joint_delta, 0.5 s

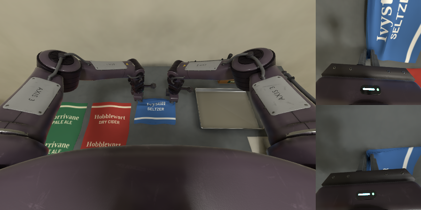R joints 79 9 -124 62 -52 6 59, 530 -91 15, 1 0 -100, -100 3 -1, 11. L joints 78 12 -122 60 -53 6 52, 539 110 14, 1 0 -100, -100 3 -1, 12. Torso joints 838. Base. Head 0 62. Camera 122 0 729, 47 0 -89, 0 -100 0

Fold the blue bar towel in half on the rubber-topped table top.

R496506501510500497503495 L498509501517501493505494 B500500500 E501500
